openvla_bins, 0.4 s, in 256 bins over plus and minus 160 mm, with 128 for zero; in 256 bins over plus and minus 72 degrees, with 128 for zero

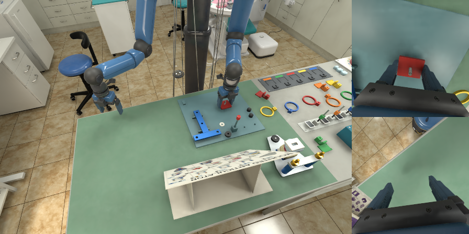R -338 -35 904, 4 62 79, 99 9 -13, 94. L 277 -76 974, 4 62 78, 96 -23 13, 61. Base. Camera 761, -4 -62 -79

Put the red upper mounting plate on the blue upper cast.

128 128 128 128 128 128 255 128 117 115 128 128 128 149 128 128 128
